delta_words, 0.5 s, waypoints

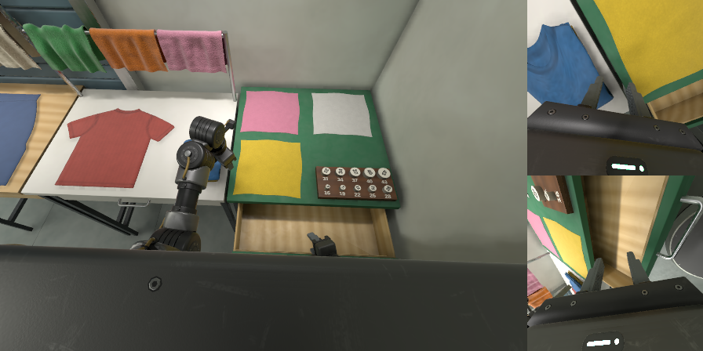R 153 712 145, -17 78 60, 23 63 -75, 42. L -136 680 421, 7 99 16, 71 6 -70, 42. Base. Camera 1564, 0 88 48, 100 0 0

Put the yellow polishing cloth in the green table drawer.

R left 15 up 6 away 202 tipnear 26 cw 10 tipright 4 L right 34 down 16 away 19 tipnear 5 cw 35 tipleft 5
